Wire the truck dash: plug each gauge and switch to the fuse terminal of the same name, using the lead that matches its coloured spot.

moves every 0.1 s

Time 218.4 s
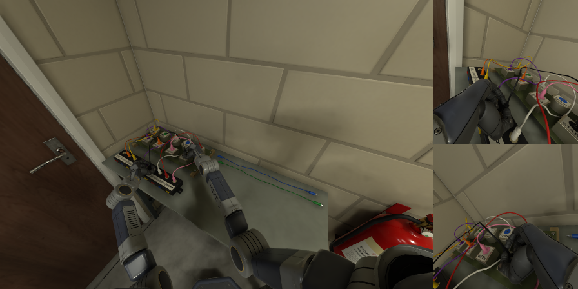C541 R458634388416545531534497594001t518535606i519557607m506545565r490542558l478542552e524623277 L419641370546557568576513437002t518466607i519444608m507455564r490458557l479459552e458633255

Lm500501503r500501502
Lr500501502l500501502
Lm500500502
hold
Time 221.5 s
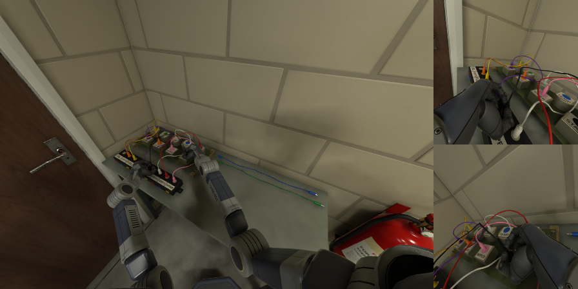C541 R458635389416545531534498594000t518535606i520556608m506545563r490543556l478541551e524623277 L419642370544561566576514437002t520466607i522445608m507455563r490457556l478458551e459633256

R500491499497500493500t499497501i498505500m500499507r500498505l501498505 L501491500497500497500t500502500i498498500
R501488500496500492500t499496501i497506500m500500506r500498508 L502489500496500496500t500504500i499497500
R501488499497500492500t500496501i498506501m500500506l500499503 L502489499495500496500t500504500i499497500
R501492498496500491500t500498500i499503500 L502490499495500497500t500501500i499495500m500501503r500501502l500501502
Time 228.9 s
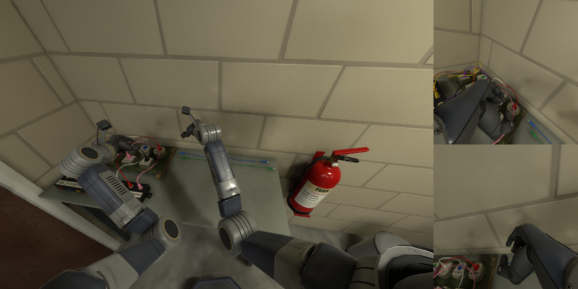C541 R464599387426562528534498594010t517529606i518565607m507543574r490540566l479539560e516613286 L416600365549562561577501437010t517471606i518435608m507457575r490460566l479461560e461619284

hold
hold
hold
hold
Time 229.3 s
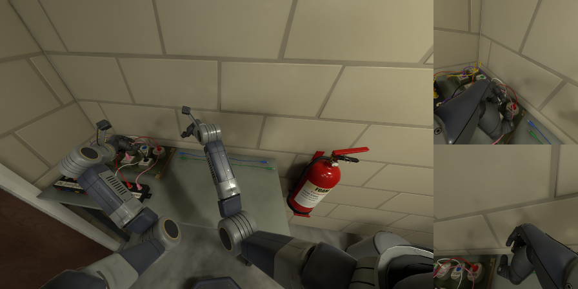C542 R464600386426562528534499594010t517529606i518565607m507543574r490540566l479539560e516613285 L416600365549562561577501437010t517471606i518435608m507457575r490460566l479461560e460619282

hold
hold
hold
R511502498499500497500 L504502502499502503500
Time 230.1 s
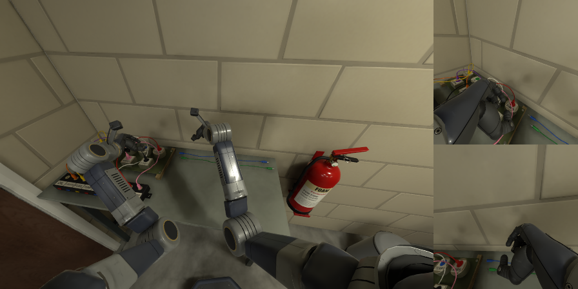C541 R478604384435571525534498594010t517529606i518565607m507543574r490540566l479539560e521616286 L421604368547571552569507428010t517471606i518435608m507457575r490460566l479461560e459619283

R559516493494500484500 L521515516495515517500
R561516492494500483500 L523517517494516518500
R561516492494500483500 L524518517494516518500
R562517492494500483500 L524518517494516519500
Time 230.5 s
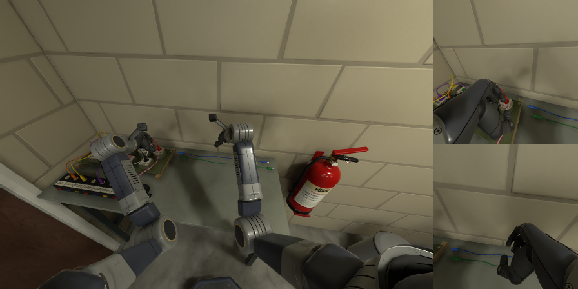C541 R505612381455587518534497594010t517529606i518565607m507543574r490540566l479539560e529619287 L430612376537586534546515413010t517471606i518435608m507457575r490460566l479461560e458618284

R562517492495499483500 L524519517494517519500
R561517492495499484500 L524519517494517518500
R560518492494500484500 L524519517494516518500
R560518492494501483500 L525519517494516519500
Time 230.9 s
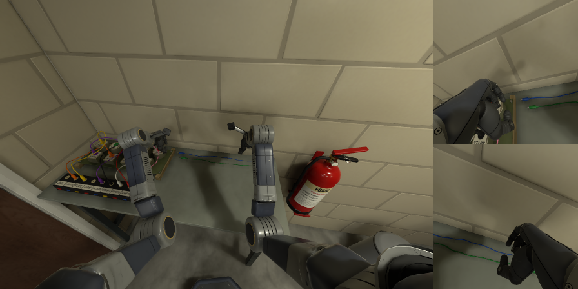C541 R533620378478597510532497595010t517529606i518565607m507543574r490540566l479539560e537621287 L439621383517597518518515403010t517471606i518435608m507457575r490460566l479461560e457616287

R561517492495500483500 L525519517494516518500
R561517492495500483500 L524520516494516518500
R558519492495500483500 L521522514495515517500
R549525493495500486500 L515528510497511511500
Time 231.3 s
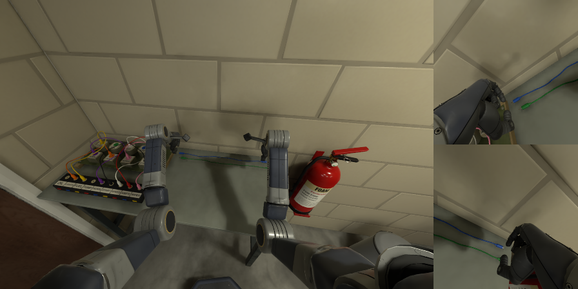C541 R561629374504600502531496595010t517529606i518565607m507543574r490540566l479539560e545624285 L449631390492599507490506401010t517471606i518435608m507457575r490460566l479461560e457612291

R538531494496500489500 L509534505498506506500
R521534497 L503533501
R507534498500500498500 L500527499
R500528498 L499521498
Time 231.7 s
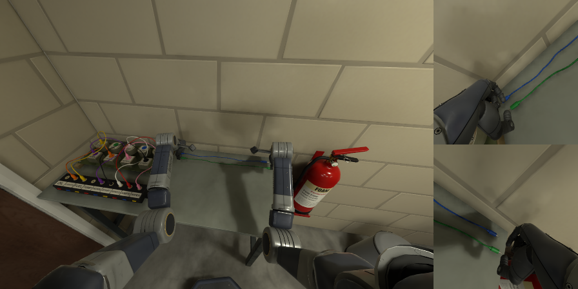C541 R572644373514599498531497595010t517529606i518565607m507543574r490540566l479539560e548628279 L451645392487599505484503401010t517471606i518435608m507457575r490460566l479461560e456614289

R499520499 L500515498500500500500
R499511499 L500508499
hold
hold
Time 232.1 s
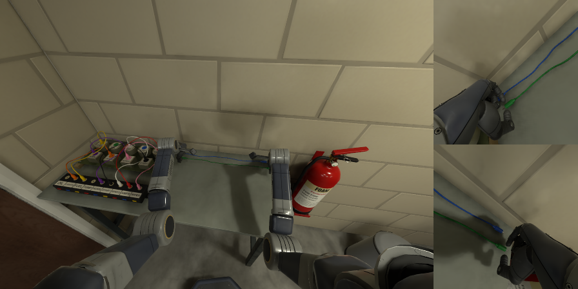C541 R572650373514599499531497595010t517529606i518565607m507543574r490540566l479539560e549629277 L451650392487599505484503401010t517471606i518435608m507457575r490460566l479461560e456615288

hold
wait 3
R499498500 L499499499
L498499499
hold
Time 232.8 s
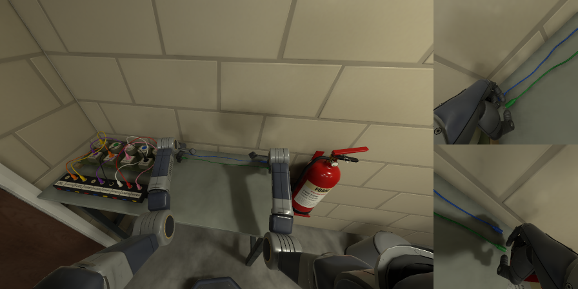C541 R572649373514599499531497595010t517529606i518565607m507543574r490540566l479539560e549629277 L450649392487599505484503401010t517471606i518435608m507457575r490460566l479461560e456615288

hold
L500499498
hold
R499501501 L502501501
R499504505 L504503504
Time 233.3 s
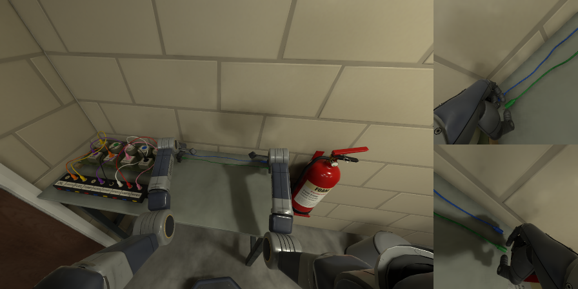C541 R572650374514599499531497595010t517529606i518565607m507543574r490540566l479539560e549629277 L451650393487599505484503401010t517471606i518435608m507457575r490460566l479461560e456614288

R499506507 L504505505
R499508506 L504508505
R499509504 L502509504
R499509501 L501509501
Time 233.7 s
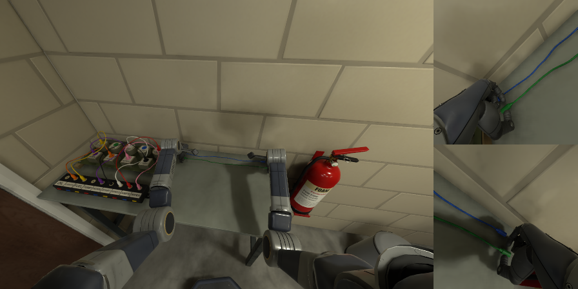C542 R571654376514599499531497595010t517529606i518565607m507543574r490540566l479539560e549628278 L452654395487599505484503401010t517471606i518435608m507457575r490460566l479461560e456613290

R500508499 L500508499
R500506498 L500506498
R500503499 L499503498
hold
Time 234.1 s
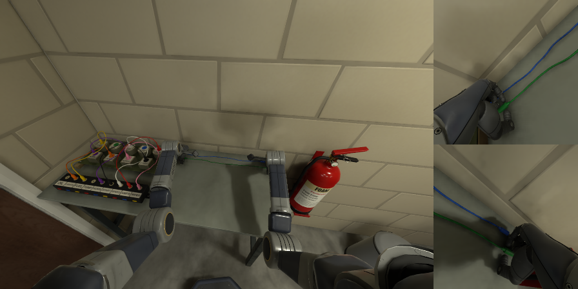C541 R571656377514599499531497595009t517529606i518565607m507543574r490540566l479539560e549629278 L452656395487599505484503401009t517470606i518435608m507457575r490460566l479461560e456613290

L500501499
hold
Ri500500501
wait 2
Rt500505500i500495500 Lt500495500i500504500
L499501500
R500501498 Li500505500
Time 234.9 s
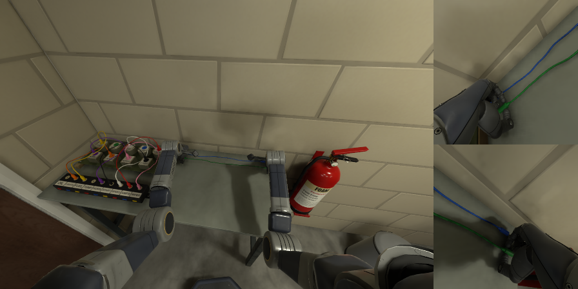C541 R572656377514599499531497595003t517533606i518561607m507543574r490540566l479539560e549629278 L452656395487599505484503401004t517467606i518439607m507457575r490460566l479461560e456613290

Ri500495500 Li500504500
Li500504501
R500501499499500498500t500501500i500500501 L500500498500499502500t500499501i500504501
R499501499496500490500t500499499i500500499m500500499 L500500498502499510500t500501500i500501500m500500499
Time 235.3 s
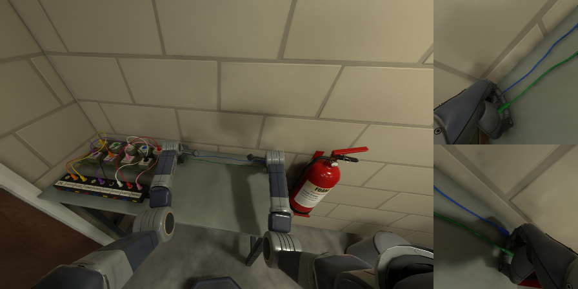C541 R572656377517599498531497595001t517534606i518558607m507543574r490540566l479539560e549629278 L452656395484598506485503401002t517466607i518442608m507457575r490460566l479461560e456613290

R499500498494500482500t501502499i501498499m500500497r500500497l500500497 L501501498503500519500t501499498i501502498m500500497r500500497l500500498
R499500499493501478500l501500497 L501501498503500523500
R499500499492501477500m500500497r500500497 L501500498504499524500t501496499i501504499m500500497l501500497
R498500499492501477500t500503499i500497499m500500497r500500497l501501498 L501500499504499524500m500500497r500500497l501500497
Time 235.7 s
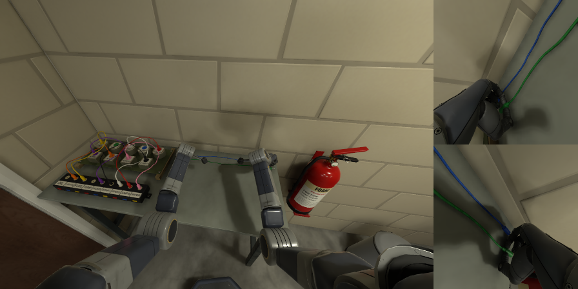C541 R572655376548587487531497595001t518534605i519558607m507544571r490540563l479539557e547627281 L451655395452587511485504401001t518466605i519443607m507457571r490460563l479461557e458615288

R499501499493501477500m500500497r500500497l500500498 L501500499504499524500t500497500m500500497
R499501499493500477500m500500497l500500498 L501501498503499524500
R500499499493501478500m500500497r500500497l500500498 L500500498503499523500t500497499i500503499m500500497r500500497l500500498
R500492499495501486500 L499493499502500514500
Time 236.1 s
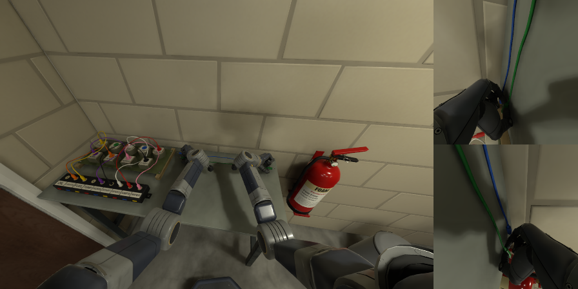C541 R573654376572566479531497595001t517535605i519558607m507544567r490540560l479540554e545625285 L451654395426566513485503401001t517466606i519443608m507457568r491460560l479461555e461614288

R500483499i500496499m500500497r500501498l500501498 L500483499501500505500
R500470499 L500470499m500499498r499499498l500499499
R500459498 L500459498e506497502
R500448499m500501499r499501499l500501499 L499447499e507493504
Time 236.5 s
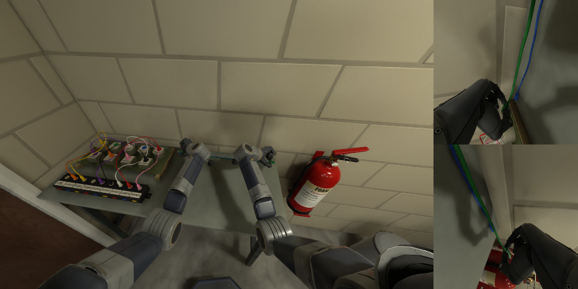C541 R573639376573565479531497595001t518535606i518557608m507544565r490541558l479541553e544623287 L451639395425564514485503401001t517466606i519443608m507456565r490459558l479460553e462614288

R500441499 L499440499m500500499r500499499l500499499
R500439500 L500439499
R500442499 L500442499
R500449499 L499448499
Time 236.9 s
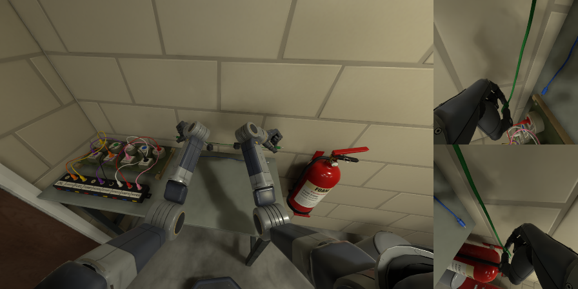C542 R573614376573565479531497595001t518535606i518557608m507545564r490542557l478541552e543617294 L451613395425564514485503401001t517466606i519443608m507456565r490458557l478459552e464608292

R500456499e494483516 L499456499
R501465499e494485513 L500465499
R500473499 L500474498
R500485499 L499486498
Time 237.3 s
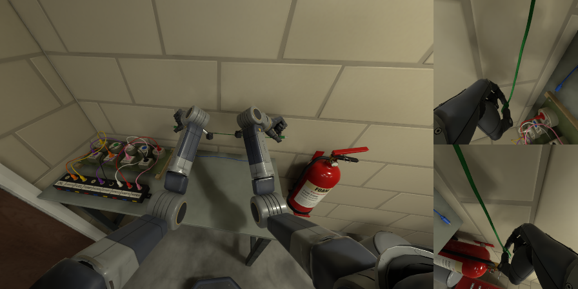C542 R573600376573565478531497595001t518535606i518557608m507545564r490542557l478541552e541611300 L451600395425564514485503401001t517466606i519443608m507456565r490458557l478459552e466602296

L499495499
hold
hold
hold
B501502501
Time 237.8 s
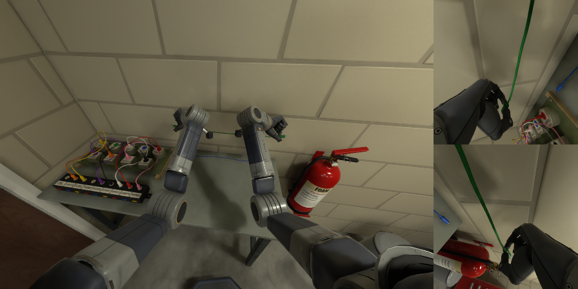C542 R573600376573565478531497595001t518535606i518557608m507545564r490542557l478541552e541610300 L451599395425564513485503401001t517466606i519443608m507456565r490458557l478459552e466601297

B502509503
B504520506
B506530509
R493497499 B508539512
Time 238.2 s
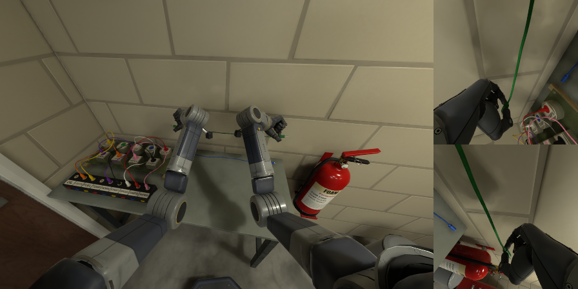C541 R572600376573565478531497595001t518535606i518557608m507545564r490542557l478541552e542610300 L450599395424564513485503401001t517466606i519443608m507456565r490458557l478459552e467601297

B509547515
B510554517
B511558518
B512562519
